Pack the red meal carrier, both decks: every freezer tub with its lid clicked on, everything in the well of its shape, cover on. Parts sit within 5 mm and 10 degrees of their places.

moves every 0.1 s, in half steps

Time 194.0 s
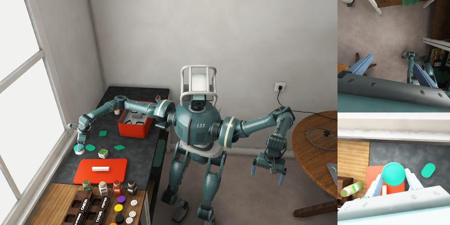C536 R353798576464593495484500599060e413756638 L606750462500600500411500546110e640709527

R576480588501514498500
R577486586501514498500e557492587
R575490585501514498500e562498580
R570494581501514498500e565498573
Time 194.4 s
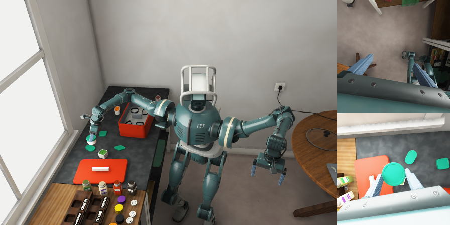C536 R370795595464593499495499600060e426754657 L606750462500600500411500546110e640709527

R561498571501512498500e562494560
R550498558500510500500e555498549
R528500531
R509500510
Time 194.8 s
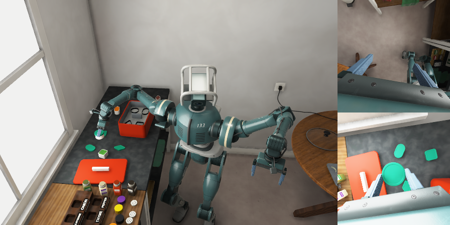C536 R378795605464593501500500600060e437754668 L606750462500600500411500546110e640708527

R500502500501500498500
R500500500
hold
B499500499
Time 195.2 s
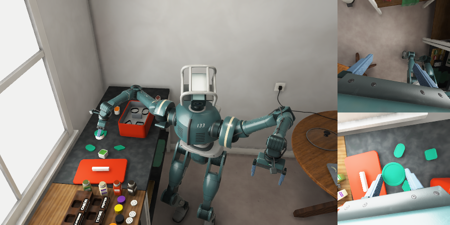C536 R378795605464593501501499600060e437754667 L606750462500600500411500546110e640709527

B499500497
B500500494
B501500491
B500500489
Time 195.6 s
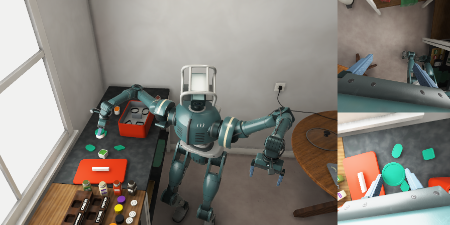C536 R379795608464593502503499600060e438754669 L603750460500600500412500548110e639709526

B500500487
B500500486
B500500484
B500500484
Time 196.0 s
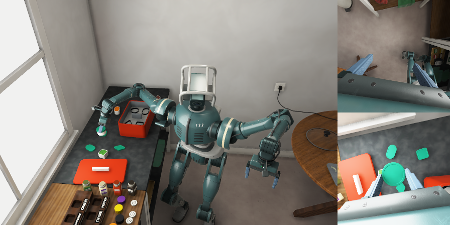C536 R379795616464593503507499600060e441754674 L597750458500600500414500552110e637709521

B500500483
B500500484
B500500485
B500500486
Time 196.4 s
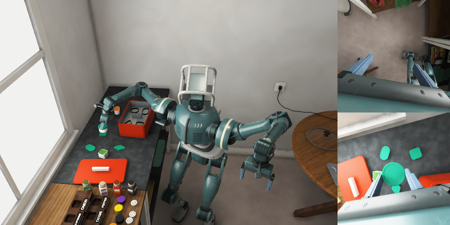C536 R381795623465593505512499599060e446754678 L591750455500600500417500556110e633709517

B500500487
B500500489
B500500492
B500500494
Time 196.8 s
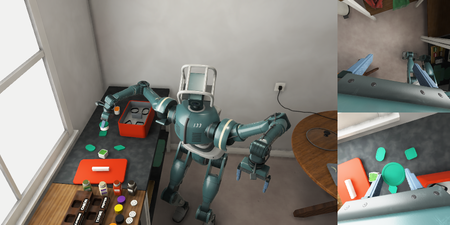C536 R382795628465593506515499599060e449754682 L587750454500600500419500558110e630709514

hold
B500500499
B500500498
B500500495
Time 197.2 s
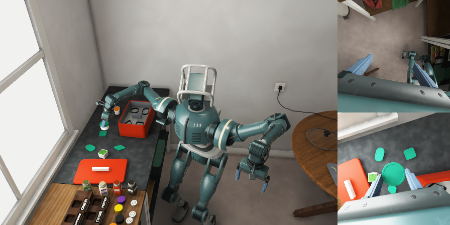C536 R382795629465593506516499599060e449754682 L586750453500600500419500559110e630709513

B500500492
B500500489
B500500487
B500500486
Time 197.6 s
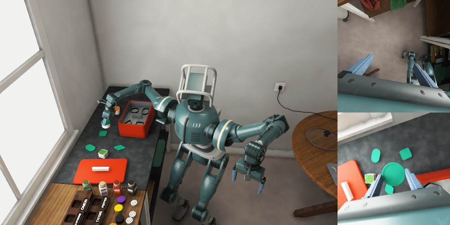C536 R384795635465593508519499598060e452754685 L581750452500600500421500561110e627709510

B500500485
B500500484
B500500484
B500500484
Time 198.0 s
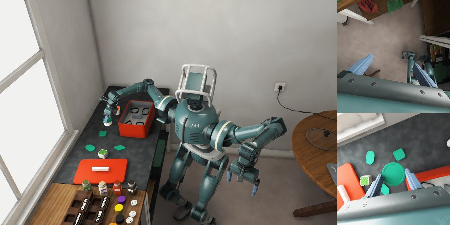C536 R386795642465593509524499597060e457754689 L574750450500600500424500565110e623709506

B500500484
B500500485
B500500487
B500500489
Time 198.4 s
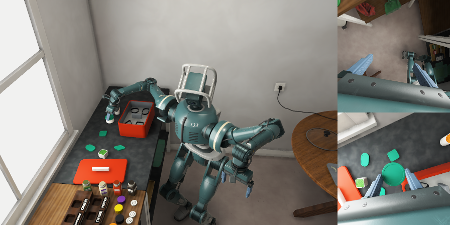C536 R388795649466593511528499596060e461754693 L568750449500600500427500568110e619709503

B500500491
B500500493
B500500496
hold
